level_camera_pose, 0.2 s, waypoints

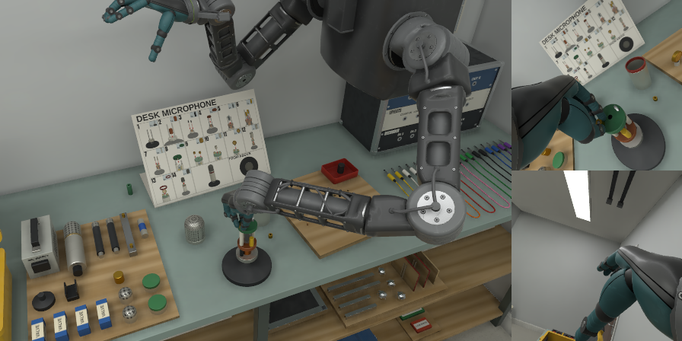R -251 380 926, -57 57 -59, -59 -79 -19, 96, tips 15 -12 123, 21 106 124, 4 106 125, -13 107 122. L -21 826 826, 0 100 0, 47 0 -88, 3, tips 15 -37 123, 24 -56 126, 6 -54 125, -10 -42 56. Base. Camera 1009, 1 62 78, 100 -2 0
R437595481443557441441421481096t500500500i500500500m500500500r500500500 L495707456500600500547500412003t500500500i500500500m500500500r500500500 B500500500

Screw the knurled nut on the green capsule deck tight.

R437595482443557441441421481096 L494706457500600500500500400000t501490497i498508497m500504498r500501501
